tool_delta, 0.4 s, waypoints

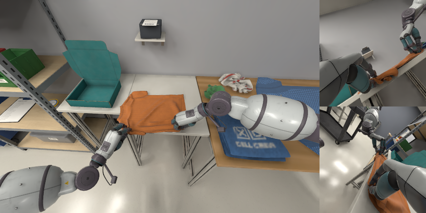R 117 561 353, -5 98 21, -100 -5 -2, 0, tips 22 53 151, 29 72 154, 6 68 153. L -179 566 330, 30 54 78, -21 84 -50, 0, tips 22 -50 152, 34 -67 155, 6 -63 153. Base. Head 0 48. Camera 583, 0 74 67, 100 0 0

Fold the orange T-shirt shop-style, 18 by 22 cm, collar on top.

R495502488503511501500t501510497i500489497m500498499 L499483495483500500500t503476490i495520491m500505497 B500500500
